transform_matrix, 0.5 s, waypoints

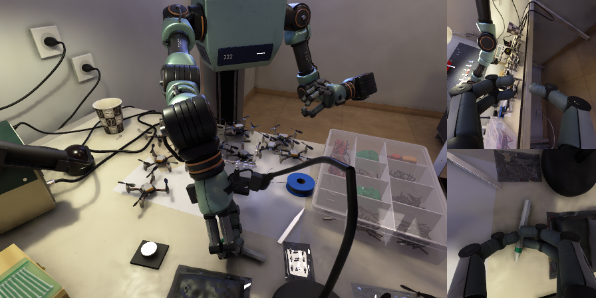R 770 -329 746, 40 17 -90, 80 -54 25, 2, tips 0 -12 130, 12 5 128, -12 10 131. L 398 82 795, -9 -97 -21, -30 23 -93, 21, tips 0 20 130, 12 -19 131, -12 -18 130. Camera 1019 -450 1134, -78 31 -55, 37 93 -1
right matrix: 0.442 0.804 0.398 0.770 0.824 -0.539 0.173 -0.329 0.354 0.251 -0.901 0.746; gripper: 0.002; thumb: 0.000 -0.012 0.130; index: 0.012 0.005 0.128; middle: -0.012 0.010 0.131
left matrix: -0.950 -0.300 -0.087 0.398 0.017 0.229 -0.973 0.082 0.312 -0.926 -0.212 0.795; gripper: 0.021; thumb: 0.000 0.020 0.130; index: 0.012 -0.019 0.131; middle: -0.012 -0.018 0.130

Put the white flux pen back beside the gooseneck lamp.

right matrix: 0.442 0.804 0.398 0.769 0.824 -0.539 0.173 -0.329 0.354 0.252 -0.901 0.747; gripper: 0.014; thumb: 0.000 -0.019 0.130; index: 0.012 0.013 0.128; middle: -0.012 0.017 0.131
left matrix: -0.950 -0.300 -0.088 0.398 0.018 0.229 -0.973 0.082 0.312 -0.926 -0.212 0.795; gripper: 0.022; middle: -0.012 -0.019 0.130
